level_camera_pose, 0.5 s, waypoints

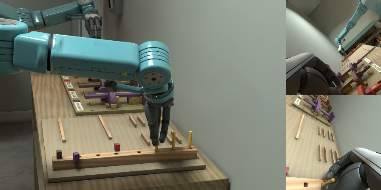R 48 356 870, 2 100 3, 32 -3 95, 8, tips 16 35 124, 23 59 125, 6 57 126. L -177 260 1609, 19 85 -50, -30 53 79, 5, tips 16 -37 125, 21 -56 125, 4 -57 125. Base. Camera 424, 1 28 96, 100 -4 0
R512589467502600503532497595008t500500500i500500500m500500500 L456565652519585450470553579005t500500500i500500500m500500500 B500500500

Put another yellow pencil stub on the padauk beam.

R512589467502600503532497595000t500507500i500494500m500494499 L456565652519585450470553579006
